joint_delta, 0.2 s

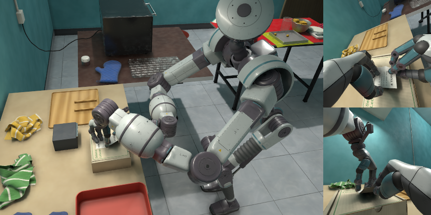R joints 81 16 -81 109 -41 -100 108, 742 109 105, 85 8 -52, 49 -48 72, 0, tips 21 50 153, 29 65 156, 6 64 154. L joints 93 36 -52 89 74 -81 -17, 812 140 94, -8 14 -99, -51 84 16, 39, tips 21 -28 153, 30 -86 154, 6 -88 154. Torso joints 362. Base. Camera 803 1108 1047, -21 -76 -62, -97 22 5

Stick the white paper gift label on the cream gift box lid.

R499500500498500501501500t500499500i500504501m500501500 L499498495495496497497504t500500500i500494502m500498501 B500500500
